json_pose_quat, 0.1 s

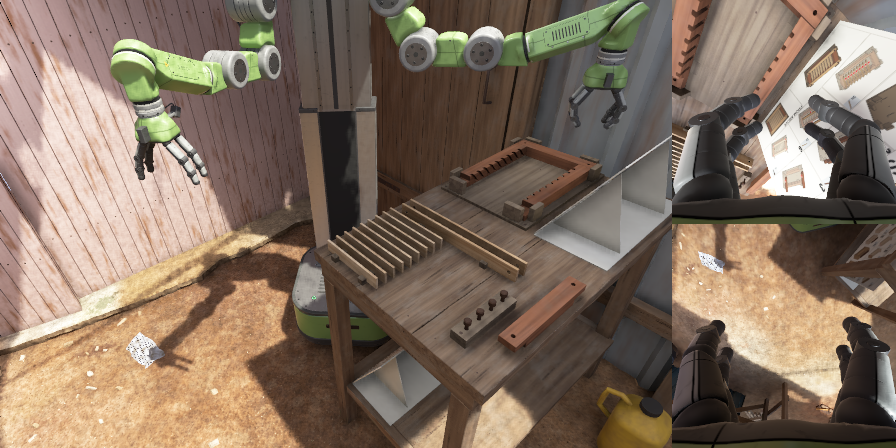R 542 -321 266, 0 0 -100, 15 99 0, 126, tips 18 -74 147, 18 74 147, -18 74 147, -18 -74 147. L 239 724 246, 0 0 -100, 21 98 0, 53, tips 19 34 146, 18 -34 146, -18 -34 146, -18 34 146. Base. Camera 1356 198 722, -80 -13 -59, -11 99 -7
{"right": {"position": [0.542, -0.321, 0.266], "rotation": [0.001, -0.076, -0.997, 0.002], "gripper": 0.126, "thumb": [0.018, -0.074, 0.147], "index": [0.018, 0.074, 0.147], "middle": [-0.018, 0.074, 0.147], "ring": [-0.018, -0.074, 0.147]}, "left": {"position": [0.239, 0.724, 0.246], "rotation": [0.002, -0.104, -0.995, 0.000], "gripper": 0.053, "thumb": [0.019, 0.034, 0.146], "index": [0.018, -0.034, 0.146], "middle": [-0.018, -0.034, 0.146], "ring": [-0.018, 0.034, 0.146]}, "base": [0.000, 0.000, 0.000]}

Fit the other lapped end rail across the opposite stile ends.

{"left": {"position": [0.251, 0.724, 0.254], "rotation": [-0.001, -0.130, -0.992, 0.003], "gripper": 0.054, "thumb": [0.019, 0.035, 0.146], "index": [0.018, -0.035, 0.146], "middle": [-0.018, -0.035, 0.146]}}
